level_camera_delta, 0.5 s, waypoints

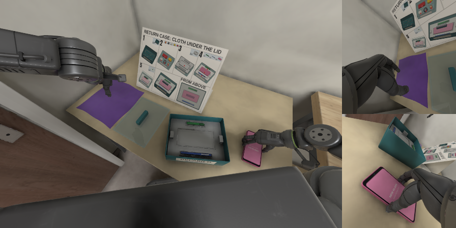R 357 514 165, 0 100 0, -90 0 44, 66, tips 13 -1 106, 20 78 106, 5 78 105, -8 34 53, -18 33 48. L -225 322 321, -18 98 0, 17 3 -99, 27, tips 12 -12 104, 12 -66 105, 5 -36 62, -9 -34 55, -18 -33 50. Base. Camera 1347, 0 84 54, 100 0 0

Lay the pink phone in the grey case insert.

R481425502500484500485t500521500i499490500m500487498r500500497l501501497 L500500500500500500499t500500500i500500500m500500499r500500500l501500499 B500500500
